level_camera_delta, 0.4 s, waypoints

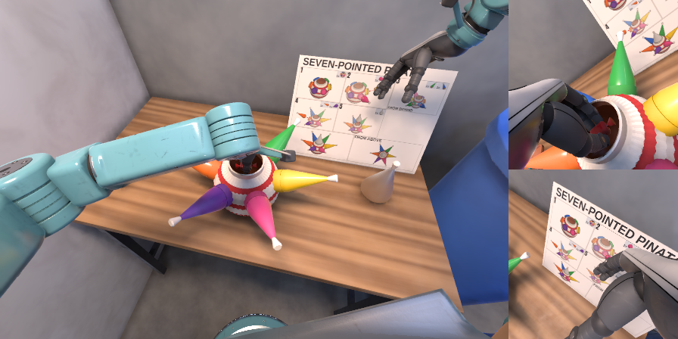R 318 298 452, -43 80 -41, 3 47 88, 96, tips 15 -12 123, 21 106 124, 4 107 125. L -19 409 337, 0 100 0, 3 0 -100, 15, tips 16 -31 125, 21 -61 125, 4 -61 125. Base. Camera 570, 0 79 61, 100 0 0

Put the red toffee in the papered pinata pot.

R499512497503507487500t500500500i500500500m500500500 L500492500501499499503t500501500i500499500m500499500
